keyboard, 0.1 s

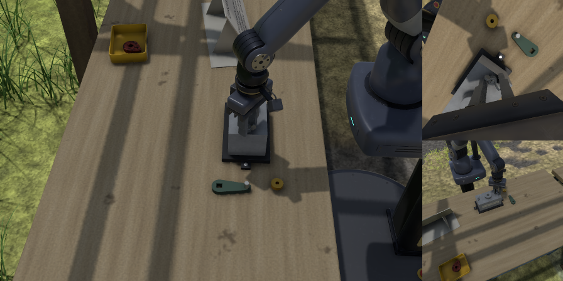R 77 855 799, -1 100 0, -63 0 -78, 27. Base. Camera 958, -1 75 66, 100 1 0

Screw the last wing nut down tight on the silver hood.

> f1 z9
